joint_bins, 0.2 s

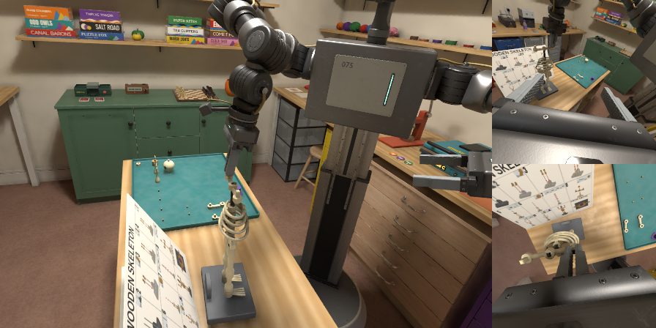R joints 117 17 -125 86 -70 18 26, 608 -221 382, 11 -13 -99, -77 -64 0, 7. L joints 85 56 -86 97 -31 52 -116, 526 183 467, -13 -95 -28, -99 13 0, 110. Torso joints 875. Base. Camera 1179 77 726, -81 -36 -45, -44 89 8

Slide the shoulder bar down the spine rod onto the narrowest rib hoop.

121 128 128 128 131 122 132 0 128 128 128 127 128 128 128 255 128 128 128 128
